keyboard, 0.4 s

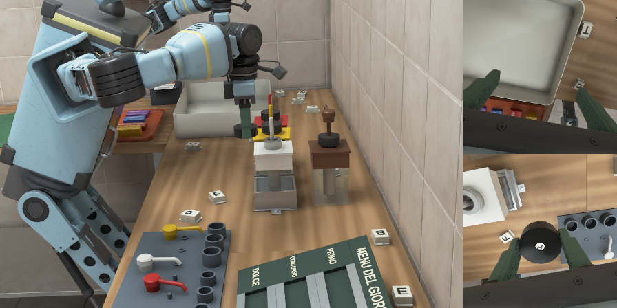R 7 446 1433, 0 100 0, 2 0 -100, 54. L -48 393 2197, 0 100 0, -4 0 -100, 110. Base. Camera 684, -2 33 94, 100 6 0

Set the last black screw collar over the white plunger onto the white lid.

R> d43 r31 w78 q14 x10
